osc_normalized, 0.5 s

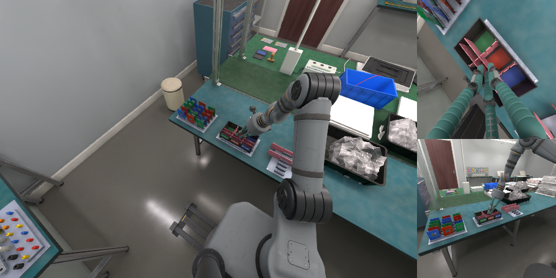R 521 336 832, 0 42 -91, 100 0 0, 13. Base. Camera -2 208 1584, 45 30 -84, 56 -83 0

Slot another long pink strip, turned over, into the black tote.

[0.029, -0.617, 0.070, -0.479, -0.004, 0.001, 0.70, 0.000, 0.000, 0.000]
